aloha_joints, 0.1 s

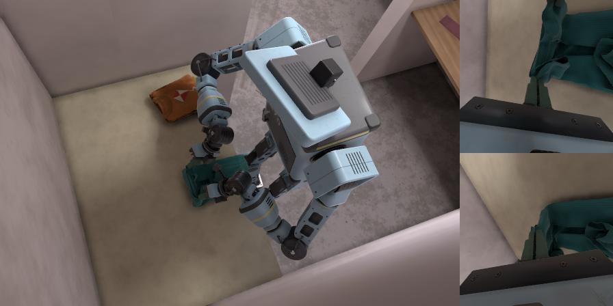R joints 57 26 -82 118 16 -86 -6, 407 -33 124, 59 14 -79, -80 1 -60, 2. L joints 30 29 -52 125 8 -87 -33, 404 106 124, 60 -13 -79, -80 0 -60, 2. Torso joints 512. Base. Camera 590 474 1670, -21 -31 -93, -94 32 11
[0.525, 0.499, -0.901, 2.184, 0.142, -1.511, -0.575, 0.02, 1.001, 0.447, -1.432, 2.063, 0.276, -1.500, -0.104, 0.02, 0.512, 0.000, 0.000, 0.000]

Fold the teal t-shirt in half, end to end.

[0.518, 0.506, -0.906, 2.203, 0.124, -1.511, -0.570, 0.01, 0.997, 0.445, -1.442, 2.078, 0.248, -1.514, -0.096, 0.01, 0.512, 0.000, 0.000, 0.000]
